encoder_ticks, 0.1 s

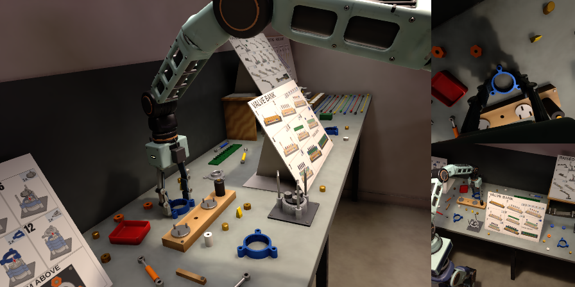R joints -7 64 -23 65 26 56 -9, 662 -53 25, 0 0 -100, -17 -99 0, 64. Torso joints 391. Base. Camera 181 474 411, 50 -80 -31, -86 -49 -12
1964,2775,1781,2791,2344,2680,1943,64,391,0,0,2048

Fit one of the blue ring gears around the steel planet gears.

1964,2775,1781,2791,2344,2680,1943,29,391,0,0,2048
